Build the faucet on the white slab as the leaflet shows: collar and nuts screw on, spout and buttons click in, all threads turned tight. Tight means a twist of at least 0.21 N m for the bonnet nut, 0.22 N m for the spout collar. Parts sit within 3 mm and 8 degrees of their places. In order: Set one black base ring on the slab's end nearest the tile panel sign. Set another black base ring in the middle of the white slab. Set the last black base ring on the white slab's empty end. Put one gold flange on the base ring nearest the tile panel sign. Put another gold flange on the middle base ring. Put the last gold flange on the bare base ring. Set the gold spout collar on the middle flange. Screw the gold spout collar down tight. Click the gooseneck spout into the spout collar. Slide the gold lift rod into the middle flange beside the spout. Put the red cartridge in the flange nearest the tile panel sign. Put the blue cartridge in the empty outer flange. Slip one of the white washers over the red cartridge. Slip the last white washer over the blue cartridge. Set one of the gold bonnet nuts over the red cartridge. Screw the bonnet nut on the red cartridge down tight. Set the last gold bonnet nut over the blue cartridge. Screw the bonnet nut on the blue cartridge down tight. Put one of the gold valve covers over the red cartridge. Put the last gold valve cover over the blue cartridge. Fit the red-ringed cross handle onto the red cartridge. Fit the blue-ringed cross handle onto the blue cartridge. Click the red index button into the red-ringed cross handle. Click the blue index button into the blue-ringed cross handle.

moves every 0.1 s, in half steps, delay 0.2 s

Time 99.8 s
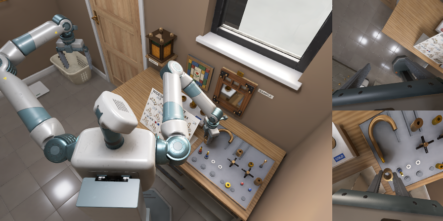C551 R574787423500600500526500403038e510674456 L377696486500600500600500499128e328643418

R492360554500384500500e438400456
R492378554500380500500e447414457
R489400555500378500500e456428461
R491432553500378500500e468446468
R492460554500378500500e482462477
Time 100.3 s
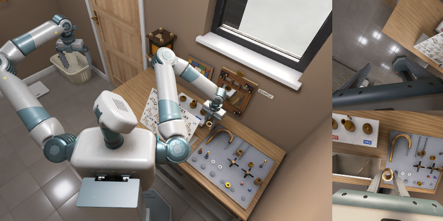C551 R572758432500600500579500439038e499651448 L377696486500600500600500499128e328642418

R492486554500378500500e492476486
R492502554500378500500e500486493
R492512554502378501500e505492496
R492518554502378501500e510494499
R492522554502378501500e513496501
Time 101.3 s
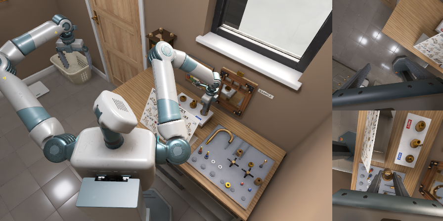C551 R568754455500600499546501589038e499641443 L377696486500600500600500499128e327642418

R491524553500378500500
R489524555500376500500
R492524554502378501500
R491524556502378501500
R492522554502378501500e518522513
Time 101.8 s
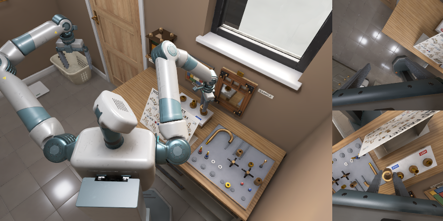C551 R566759465500600499472501596038e503640443 L377696486500600500600500499128e327642418

R491522556502378501500e502540520
R491524556502376501500e492548524
R489524555500376500500e492552524
R489524555500376500500e498546522
R491524553500378500500e499548521
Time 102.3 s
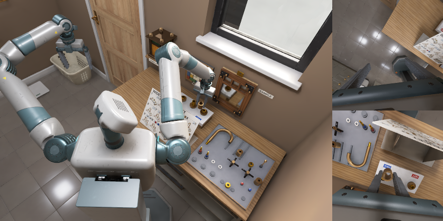C551 R565764477500600500410500544038e506644446 L377696486500600500600500499128e327642418

R492524554502378501500e496552521
R493524552502378501500e498554522
R492524554502378501500e496558521
R489524555502376501500e503550518
R489524555502376501500e502558520
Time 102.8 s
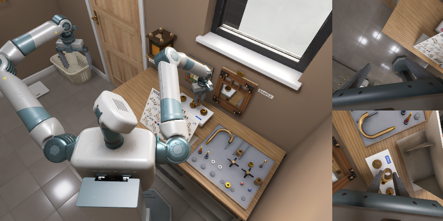C551 R563769488500600500407500463038e505653449 L377696486500600500600500499128e327642418

R491524556502376501500e501556517
R492524554500378500500e501560517
R491522553503378499500
R491524549502386501500
R492530542502400501500
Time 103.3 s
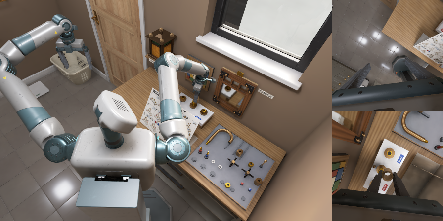C551 R561774499500600500466500406038e505663453 L377696486500600500600500499128e327642418

R495534530500426500500
R498536518
R501530506
R500518500502494501500
hold
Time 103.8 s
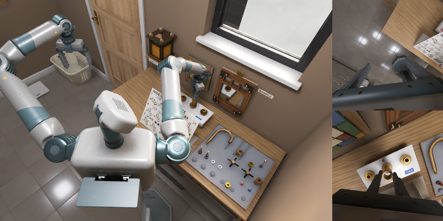C551 R559781507500600500528500404038e509669455 L377696486500600500600500499128e327642418

hold
hold
hold
hold
hold
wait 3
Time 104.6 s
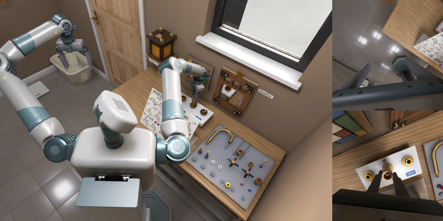C551 R559783508500600500530500405038e510670455 L377696486500600500600500499128e327642418

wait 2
R501500498
R502502497500502500500
R502506497500516500500
R504506498500532500500
R501508498500544500500
R501506498500548500500
R501504498500536500500
hold
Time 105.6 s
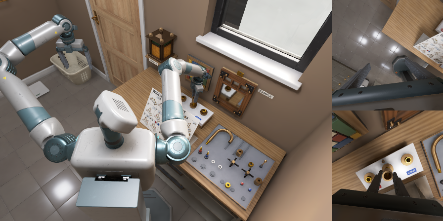C551 R560785508500600500518500402038e509672455 L377696486500600500600500499128e327642418

hold
hold
hold
R502516497e497532505
R502534497e490550505
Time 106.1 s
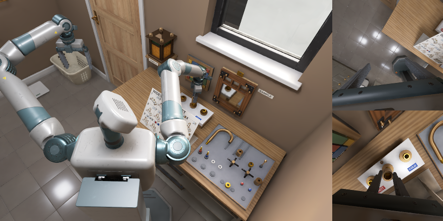C551 R559785508500600500502500400038e508673456 L377696486500600500600500499128e327642418

R501548498
R501548498
R501534498
hold
hold
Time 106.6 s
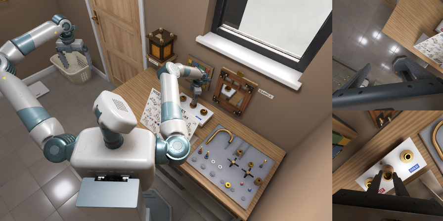C551 R560790508500600500502500400038e507679456 L377696486500600500600500499128e327642418

hold
R499526497
hold
R499518497
R499512497
